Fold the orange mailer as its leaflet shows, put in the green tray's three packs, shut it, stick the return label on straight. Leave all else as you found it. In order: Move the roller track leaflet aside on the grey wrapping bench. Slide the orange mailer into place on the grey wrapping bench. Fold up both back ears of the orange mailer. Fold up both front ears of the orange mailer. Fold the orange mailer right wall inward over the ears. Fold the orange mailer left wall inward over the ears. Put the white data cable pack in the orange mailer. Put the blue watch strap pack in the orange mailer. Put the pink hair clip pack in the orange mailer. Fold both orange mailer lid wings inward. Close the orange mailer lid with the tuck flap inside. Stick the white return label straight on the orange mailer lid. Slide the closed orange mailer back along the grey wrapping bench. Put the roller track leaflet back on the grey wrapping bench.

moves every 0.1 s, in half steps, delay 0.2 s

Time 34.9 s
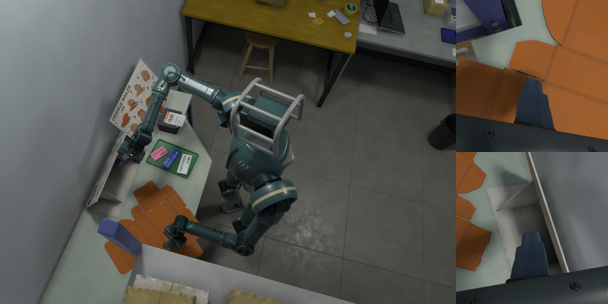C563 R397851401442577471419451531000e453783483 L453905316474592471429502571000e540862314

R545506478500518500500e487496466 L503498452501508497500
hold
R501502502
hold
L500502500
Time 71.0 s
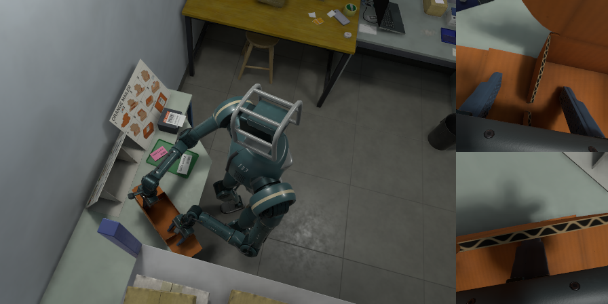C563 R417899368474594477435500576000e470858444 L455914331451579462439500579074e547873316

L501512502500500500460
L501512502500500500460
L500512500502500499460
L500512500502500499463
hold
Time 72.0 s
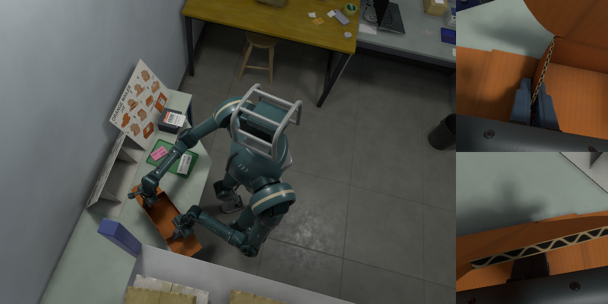C563 R417900368473594478436500577000e470858444 L455914330452579463439500579006e547873316

hold
hold
L505512496
hold
hold
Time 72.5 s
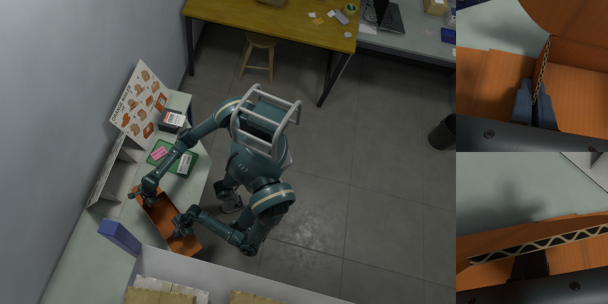C563 R417900368473594477436500576000e470858444 L454914331452580463438500579004e546873317

R499512503
R501498502503502497500
R504482505504504494500
R498474522504504494500
R491476549506504493500
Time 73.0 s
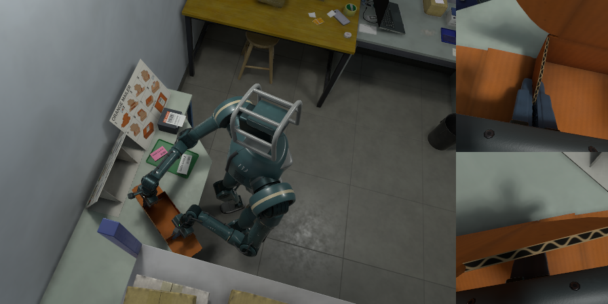C563 R417899368475594479436500577000e470858444 L455914331452580463438500579003e547873316

R482488571506502493500
R480498581504502494500 L501512497
R482504582502508495500 L490512497497508499500
R488506575501516497500 L476512499497516499500
R489508571502522499500 L470512499500518500500
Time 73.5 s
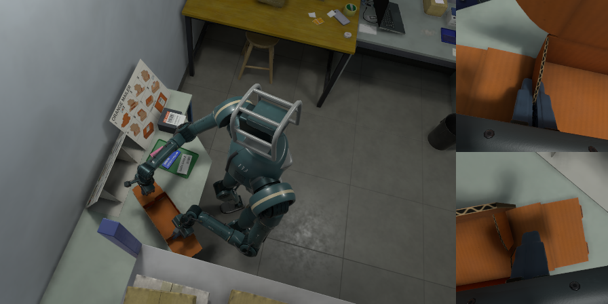C563 R413895387479597484440500580000e468857455 L454914331451580464440500580003e546872316

R489506571502522499500 L470512501500518500500
R489506571501522497500 L468512501500520500500
R489510571501520497516 L468514501500520500500
R485516568502516499500 L470514501500518500500
R484524564502512499500 L472514500500518500500e482490488
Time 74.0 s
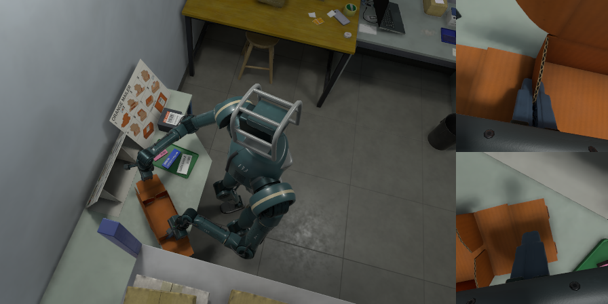C563 R411896404478597489456500590000e471858465 L446914331446580472454500589002e543870314

R483534560502508499500e510496537 L483520500e488492492
R479536551 L495526498498504501500
R486524531 L502528499
R495510508
hold
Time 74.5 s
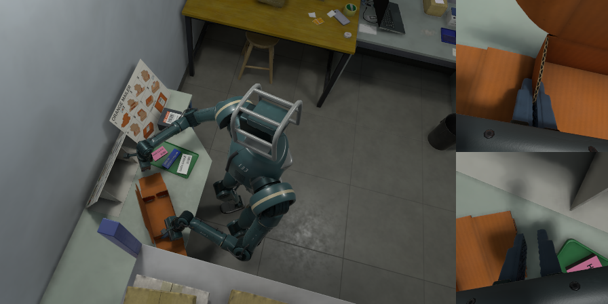C563 R407903420477597491463500593016e474857475 L441914332444580478463500593002e539868311

hold
R497502499
hold
R495502498
R495504498
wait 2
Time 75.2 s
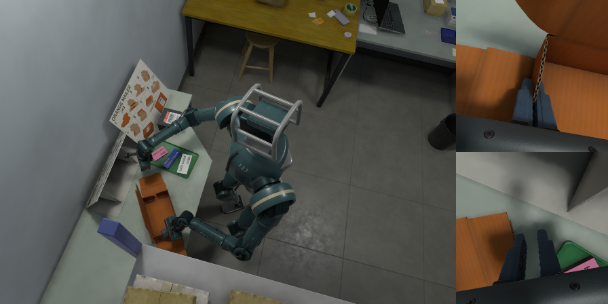C563 R406904421477597491463500593016e474857475 L441914332444579478463500593002e539868311

hold
R501512497499498498500 L501526497508500503500
R504524494499496498500 L502526499517500506500
R505528492500496500500 L502526499520500507500
R506526489502496499500 L502526499520500507500
R508518482
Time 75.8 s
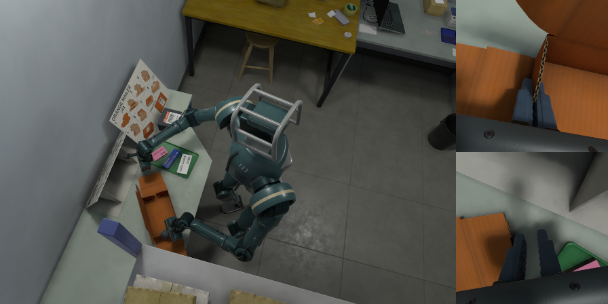C563 R407907420478597491461500592016e475858475 L441914332441579484463491592002e541868309

R509510473500500500500
R507496478
R504486481
R504488483
hold
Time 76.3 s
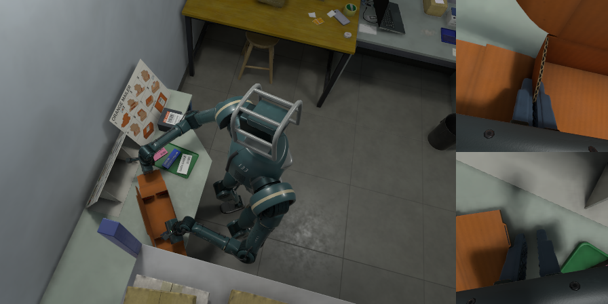C563 R409908417478597491460499592015e475859473 L441914332439578489463484592002e543868308

hold
hold
hold
hold
hold
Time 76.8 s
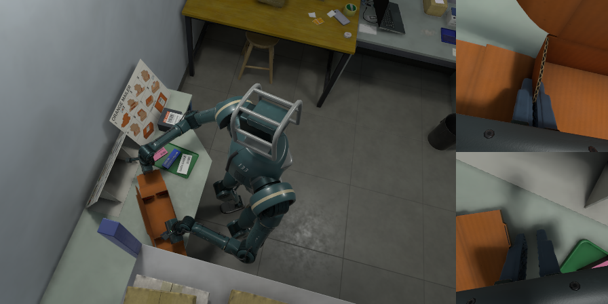C563 R409907416478597491460499592014e475859473 L441914332439579488463485592002e543868308

R508504471479496491500 L503528501490502497500
R515502451457494482500 L503528501479502491500
R522494434445490479500 L502528499480500493500
R526482423440488478516 L502528499488500496500
R521478427443486479500
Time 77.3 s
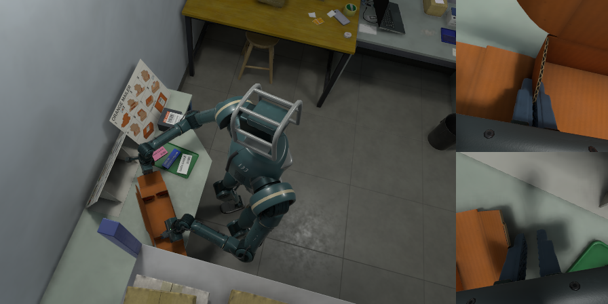C563 R411907412484596476459515590015e476860473 L441914332442579482463494593002e540868310

R515482439450486481526
R514490441462490485500
R514494441477494492500
R515494439488498502500
R513494439495500508500
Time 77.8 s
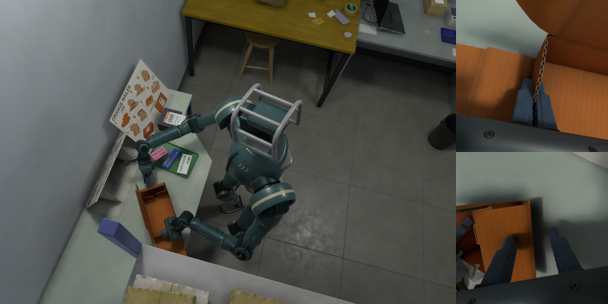C563 R417902394506575434457561567046e478863468 L441914332443579478463499593002e539868311

R508498458498500507500
hold
hold
hold
R499506481506504515500
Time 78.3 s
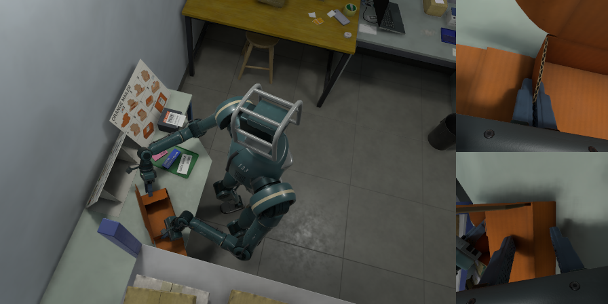C563 R420900383505571430454564561046e480865463 L441914332444579477462500592002e539868312

R501506463513510529500
R500516468523516536500
R497526482530520540500
R499538492536526542500
R497544497536528542500
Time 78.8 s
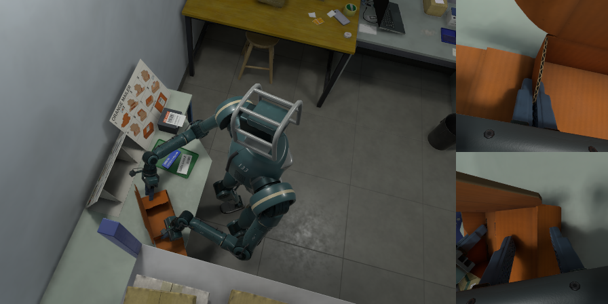C563 R421901378488576436448550569046e483867463 L441914332444579477462500592002e539868312

R496544506534528538500
R495540515531530531496
R495530521530528523500
R492518524528524517488
R489506528519516510500
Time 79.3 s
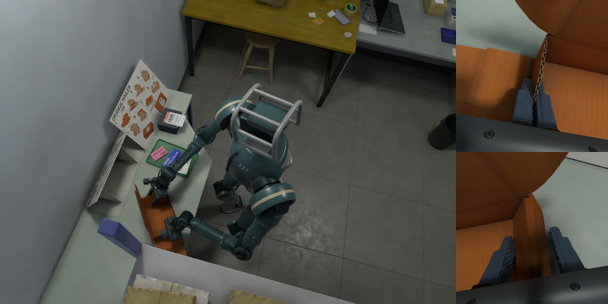C563 R421909378447578467457510590043e493873457 L441914332444579477462500593002e539868312

R485500534512510504489
R484496530
R487496516506504500475 L507528491497500499500
R493504498500498500500
R495512493493494498500
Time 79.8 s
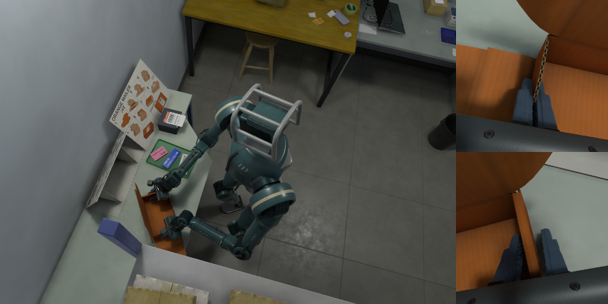C563 R420909382437576483468495595024e495874454 L440914333443579478463499593003e538868312

R497522497492494497500
R497530499497498497500
R500538500
R501548502502502499505
R501550504
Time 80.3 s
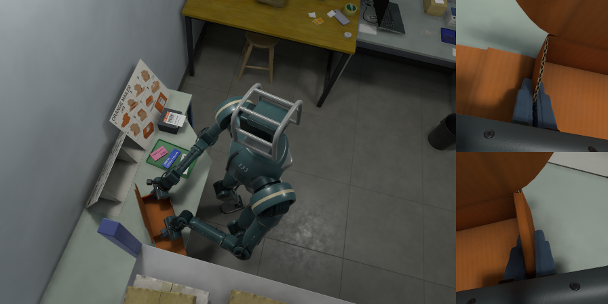C563 R420910381440576476463500593009e495874456 L440914332444579477463500593002e538868312

R500550504
hold
hold
hold
hold
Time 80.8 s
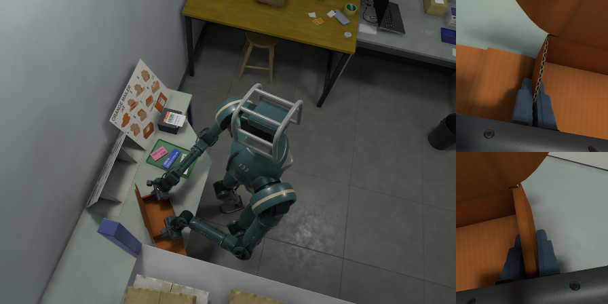C563 R421912381442578476462500593014e495874455 L440914332443579477463500593002e538868312

R495520504500502504486 L506510493500504500528
R495510504 L508490493499508498500
R493506505 L525456503501504497500
L538422515502498495508e506492483
L543418516506496483500e490486485
R497508510 L533428509511498472480
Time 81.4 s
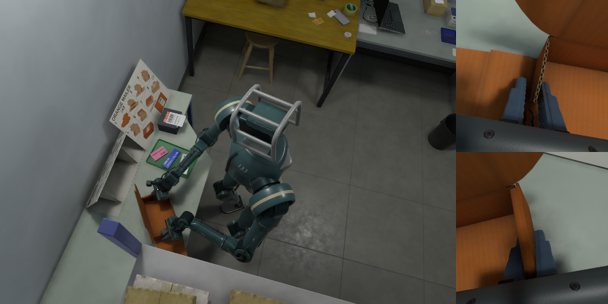C563 R421912381442578477463500593009e495874455 L444908333445581479464500593024e540868308

R497508537500504504500 L510460505511506468500
R501508568501506504500 L489492500509514469504
R500508584501508504500 L487516471508514471500
R501508585501510504500 L496532439506510476500
R500508584503510503500 L506538416504504483500
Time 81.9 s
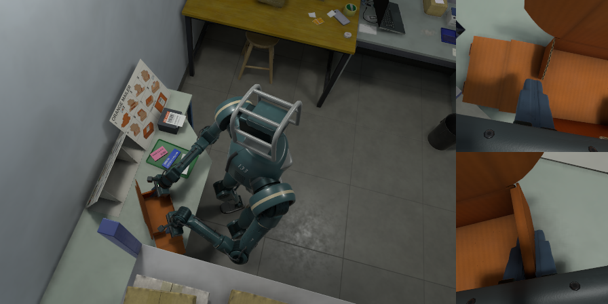C563 R421912388441577478465500594009e497874461 L449896334463592488468500595000e533864307

R501508579503508503500 L510536415505500490500
R500508551 L509524445502500495500
R500508522
L499502498
hold
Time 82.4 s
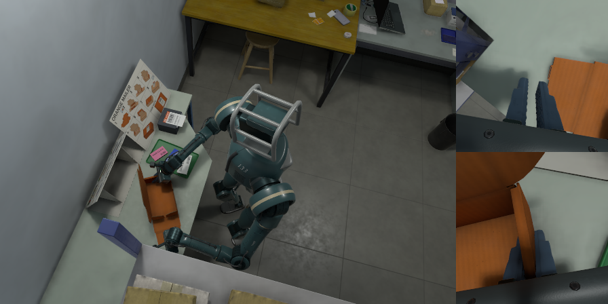C563 R421912406439577482472500596009e502873474 L450904316477597494472500596015e534860301

hold
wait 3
L499502503
hold
hold
hold
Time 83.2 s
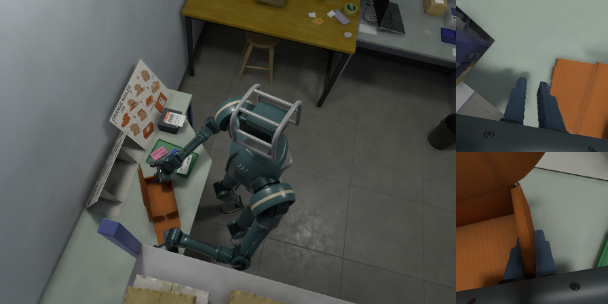C563 R421912406439578483472500596009e502873474 L450904316476597493472500596015e534860301

R496506506492500501500 L497510503500502500500
R497506508482502498500e505494524 L494520507499504498500
R497506508478500498500 L494526507499504498500
R496506506478500498500 L492522507500504500500
R498506505485500499500 L491516516500504500500
R497506503 L491508527
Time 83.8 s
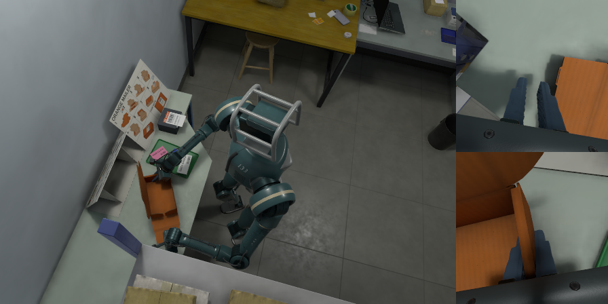C563 R421912407442577475473511596009e503872478 L449907317477597494474500597015e533861302

L492494524
L496484512
L497486510
hold
L500500504500500500500
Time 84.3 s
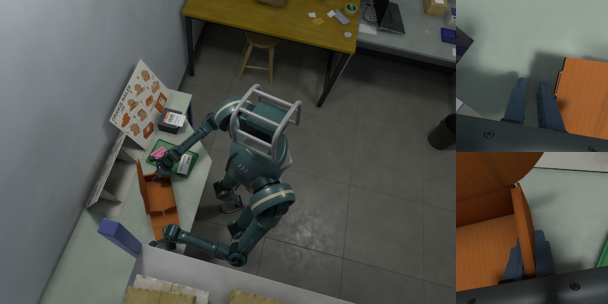C563 R421912408443576470473517595009e503871480 L447908322477597494476501597015e531861304

hold
R499506498501500504500 L498502507504502500500
R499508498514500508500 L494502524522504507500
R500508496525498510500 L490500540543504511500
R502508495523498508500 L485490561554508513500
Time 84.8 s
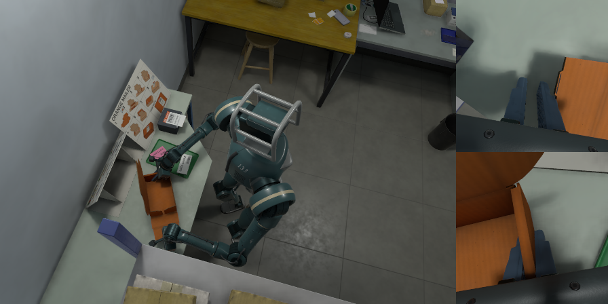C563 R421912408443577471473516595009e503871479 L447907322477597495476500597015e531861304

R500508496511500506500 L479480573560512516516
R500506496504498505500 L478478571558514516500
L478482560553514514530
R500508500501500504500 L477488552538510511500
L478492554523506508500
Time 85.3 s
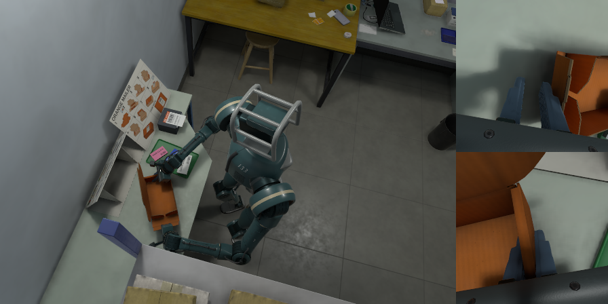C563 R421912407439577483472500596009e502873475 L442903339465582546489448585029e535865308

L477492558507504508500
L477490556500502511500
L484492536
hold
hold
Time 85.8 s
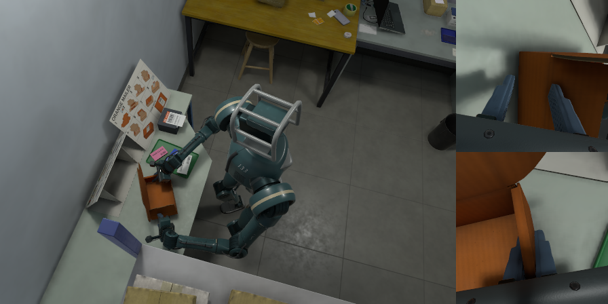C563 R421912407439577483473500596009e502873475 L436900352461571558498436577044e532867314

hold
hold
hold
hold
hold
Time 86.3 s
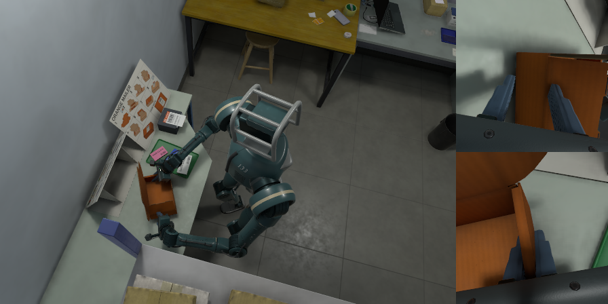C563 R421912408439577483473500596009e502873475 L436900352460571558498436577044e532867314

hold
hold
hold
hold
hold
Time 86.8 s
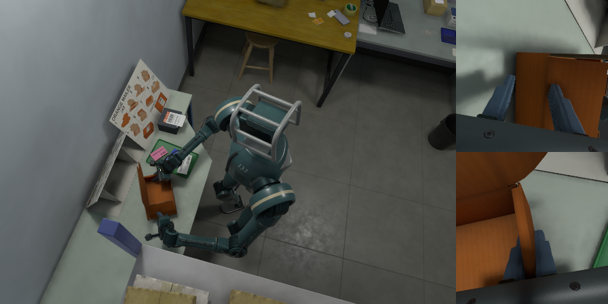C563 R421912408439577483473500596009e502873475 L436900352460571558498436577044e532867314

L503496497501500497500
L506490489
R501508497 L500484500501500502500
L493482520498498507500
L484492536487496511500
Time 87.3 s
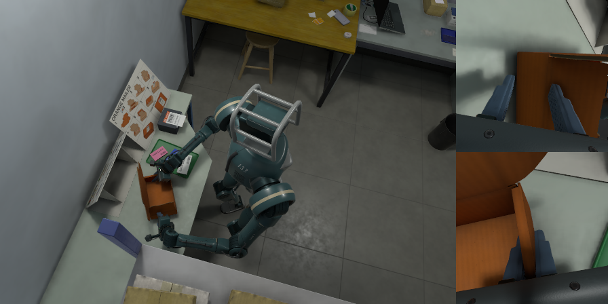C563 R421912407439577483472500596009e502873475 L437899351461571558498436577045e532867313

L482506543475492514500
L485522534463486516500
L490530523459482516500
L494522511471488509500
hold
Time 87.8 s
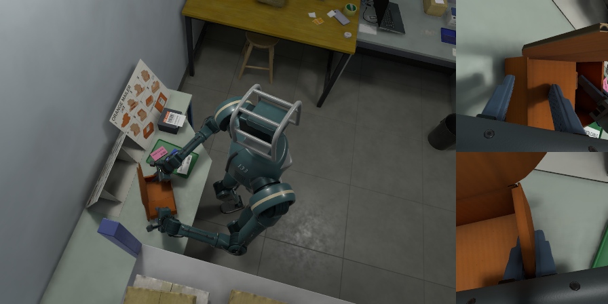C563 R421912407439578484473499596009e502873475 L433900358449577538498454589045e533869319

hold
hold
L500522500477486507500
L498538501455474511500
L501540497453472512500
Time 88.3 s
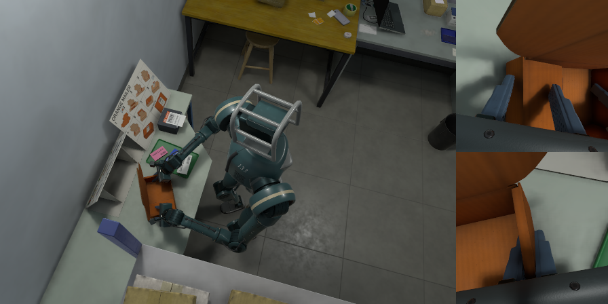C563 R421912407439578484473499596009e502873474 L433902359446578530496461592046e533870320

L505536490458472508496
L508526482463474504500
L509512479468476500489
L509502473480484497500
L507494469490490497489
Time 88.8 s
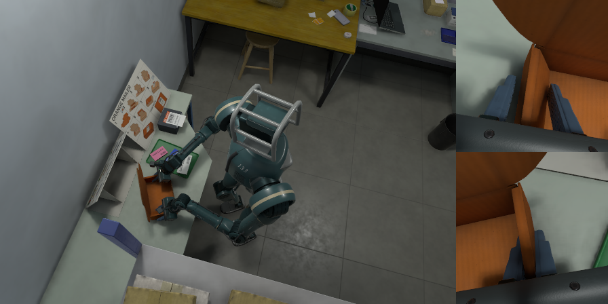C563 R421912407439578483472499596009e502873474 L434911357439577482472500596038e534873334

L504492473493494498500
L500494483496496500475
L496502500500502500500
L494510507507506502500
L497518503508506503500e505500485
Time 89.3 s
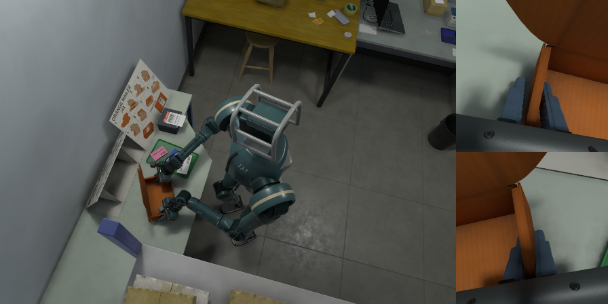C563 R422912405439577482472501596009e502873474 L435909354441576474467506594015e534873334

L498526501505504502500
L502534499
L504542499500500500505
L504542499
L503536497
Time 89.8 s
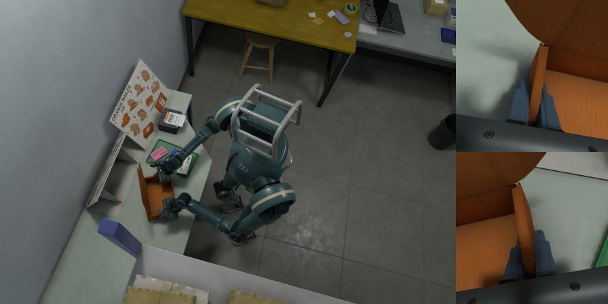C563 R422912407440578484473499596009e502873474 L434911356438577483472499596009e534873331

hold
hold
hold
hold
L499508496497500503504
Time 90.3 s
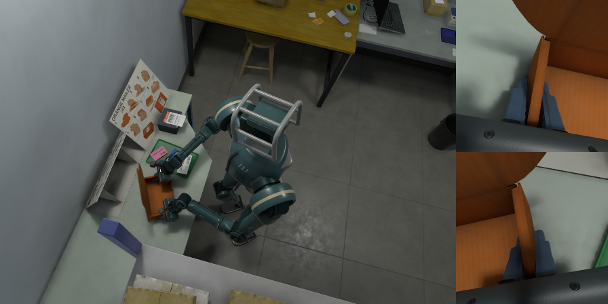C563 R422912407440578484473499596009e502873474 L435913356439578483473499596014e534873332

R494506500 L495494498497502503512
R496506491 L494490490498504505500
R500506478 L495490476
R502508471500502504500 L499492468500502504500
R502508471 L499494470
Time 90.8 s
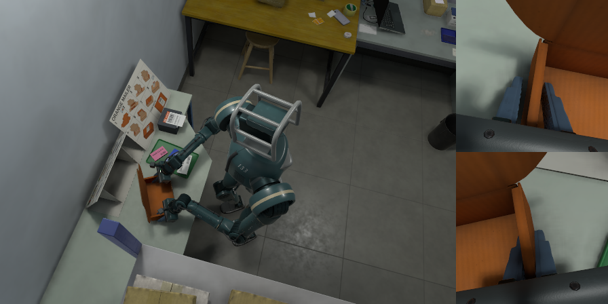C563 R421912404439578483472499596009e501873473 L434912354439577484474500597026e535873330

R500508483 L500496483
hold
hold
hold
R494502500499504503517 L521474505500500496500
R496490500498504501521 L542446509502500489504
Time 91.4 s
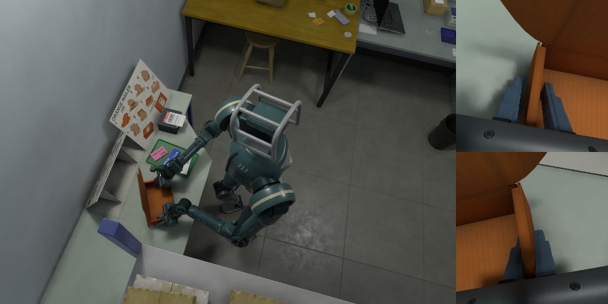C563 R422912400439577484473499596009e501874469 L435910350438576484475500597026e536873327

R517462506500502496500 L549434505506500476500
R542434514501500487540 L544438498508502465511
R548428524508494471540 L527448485504522471500
R541434534513484461532 L511458472501542480500
R520456541513462467500 L498468462499552487500
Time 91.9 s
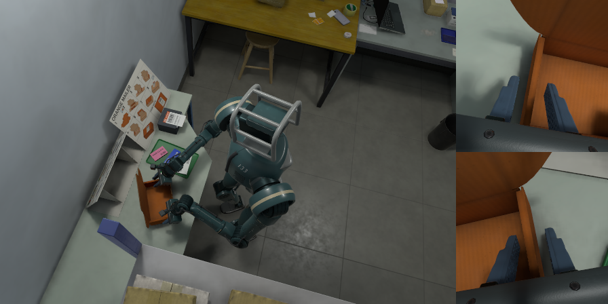C563 R426904402442580485475500597039e501874470 L444898351450586488476500597038e535872325

R509480550510442477500 L491474461500554494500
R522496558509432484500 L489476461499556496500
R548508559508430488500 L489476461499556496500
R577520560511432489500 L490474459499556496500
R599528562512432491500 L491474461499556496500
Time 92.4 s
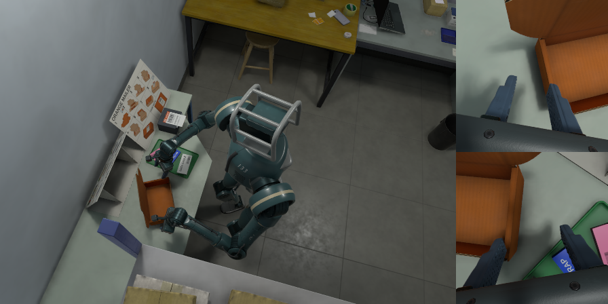C563 R433895414471594479439499580071e493867482 L444888342459591509522500597040e531865311

R611532564512432491500 L489474461499556496500
R603530561512436491500 L490476463499552496500
R563518536509462495500 L494486479499532498500
R521506511503488497500
L500502500
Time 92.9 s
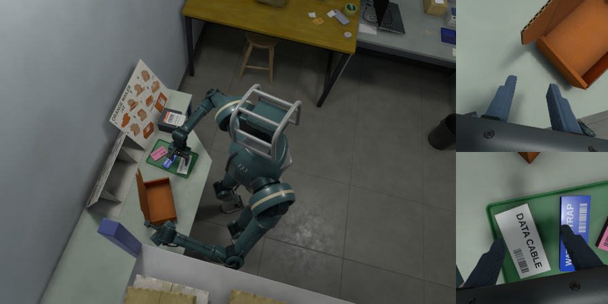C563 R458902431493598479404499528071e502852506 L441881331471592527568500573040e526854300

R498502501500500500500
hold
hold
hold
hold
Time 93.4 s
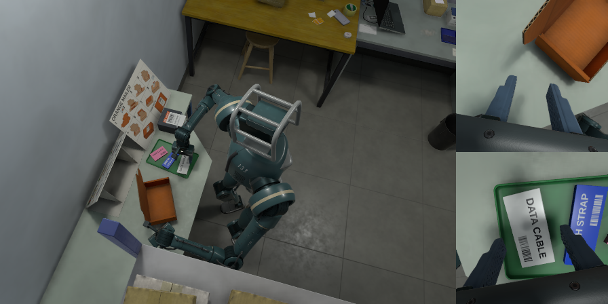C563 R461903433495598480402500522071e503850508 L441881330473592528571500570040e525854299

R500498500
hold
hold
R501500502
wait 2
R505530507500498500497
R509558512500496500500
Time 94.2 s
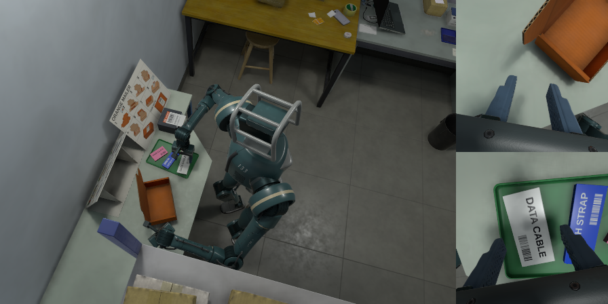C563 R461902433495598480403500522071e503850508 L441881330473592528571500570040e525854299

R506556510
R501536504
R500518500
hold
hold
